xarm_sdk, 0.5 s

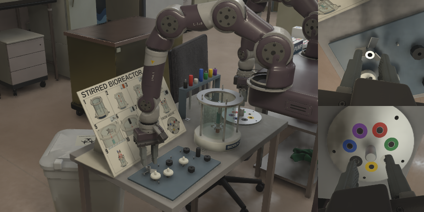R 389 -284 80, 0 0 -100, 30 -95 0, 45. L 396 347 55, 0 0 -100, -47 -88 0, 29. Base. Camera -407 1241 782, 59 -70 -40, -76 -65 0
right.set_servo_cartesian([388.5, -283.8, 80.1, 180.0, 0.2, 17.7])
right.set_gripper_position(404)
left.set_servo_cartesian([395.8, 346.8, 54.9, -179.9, -0.2, -28.2])
left.set_gripper_position(261)
base.move(0.0, 0.0, 0.0)

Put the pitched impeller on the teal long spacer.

right.set_servo_cartesian([388.7, -283.8, 80.0, 180.0, 0.2, 17.7])
left.set_servo_cartesian([395.6, 347.2, 32.4, -179.8, -0.2, -28.2])
base.move(0.0, 0.1, 0.0)
